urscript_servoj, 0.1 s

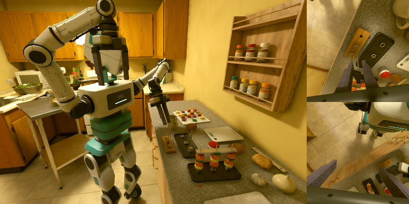R joints 169 24 -128 75 -26 115 -139, 323 -185 1384, 0 0 -100, 0 100 0, 128. L joints 135 35 -117 127 -84 63 -107, 426 99 1079, 41 -10 -91, 25 97 0, 26. Torso joints 391. Base. Camera 779 -590 1487, -51 79 -33, 84 54 -2
servoj([2.9501, 0.4119, -2.2330, 1.3017, -0.4478, 2.0092, -2.4310]) # right
rq_move(0) # right
servoj([2.3557, 0.6109, -2.0346, 2.2079, -1.4624, 1.0972, -1.8716]) # left
rq_move(204) # left
set_torso([0.391])
set_base([0.000, 0.000, 0.0000])

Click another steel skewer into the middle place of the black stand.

servoj([2.9498, 0.4111, -2.2328, 1.2998, -0.4474, 2.0105, -2.4312]) # right
servoj([2.2707, 0.5731, -2.1017, 2.2109, -1.6078, 1.0270, -1.7861]) # left
set_base([0.000, 0.000, -0.0002])
